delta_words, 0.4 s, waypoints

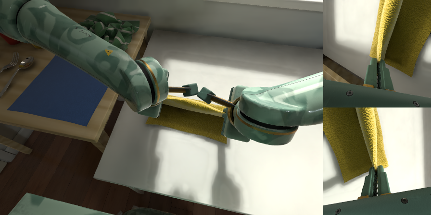R 182 375 221, 14 85 50, 22 -52 82, 4. L -6 373 278, 13 85 52, -23 53 -82, 4. Base. Head 12 57. Camera 448, 0 84 54, 100 0 0

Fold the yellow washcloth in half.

R left 8 down 38 near 26 tipaway 7 tipright 2 close 4 L left 8 down 37 near 27 tipaway 7 tipright 2 close 4 B500500500
